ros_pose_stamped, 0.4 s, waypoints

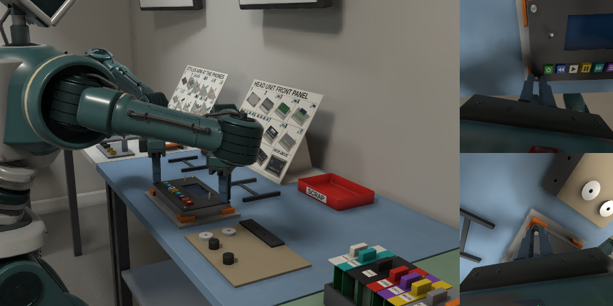R 430 -198 52, 0 0 -100, -84 -54 0, 13. L 366 30 60, 0 0 -100, -45 -89 0, 13. Base. Camera -311 -1129 507, 61 75 -27, 78 -63 0
right_pose: {position: {x: 0.4302, y: -0.1976, z: 0.0523}, orientation: {x: 0.878, y: -0.480, z: 0.000, w: 0.002}}
right_gripper: {position: 0.0127}
left_pose: {position: {x: 0.3657, y: 0.0304, z: 0.0596}, orientation: {x: 0.973, y: -0.233, z: -0.002, w: 0.001}}
left_gripper: {position: 0.0127}
base: {forward: 0.0000, left: 0.0000, turn_left: 0.000}

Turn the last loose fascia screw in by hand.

right_pose: {position: {x: 0.4302, y: -0.1972, z: 0.0521}, orientation: {x: 0.999, y: -0.046, z: 0.001, w: 0.002}}
left_pose: {position: {x: 0.3656, y: 0.0304, z: 0.0599}, orientation: {x: 0.976, y: 0.218, z: -0.005, w: -0.001}}
base: {forward: -0.0001, left: -0.0001, turn_left: 0.000}
